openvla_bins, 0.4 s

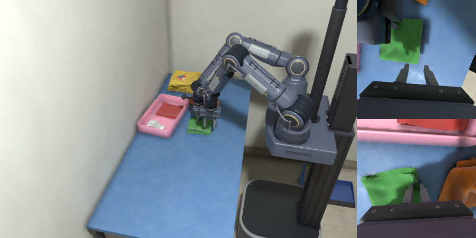R 119 -3 1895, 4 75 66, 24 -65 72, 16. L 173 31 1754, 2 73 68, 99 10 -14, 39. Base. Camera 1159, -3 -80 -60

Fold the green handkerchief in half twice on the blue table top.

128 129 127 139 129 126 36 128 128 128 128 128 128 91 128 128 128
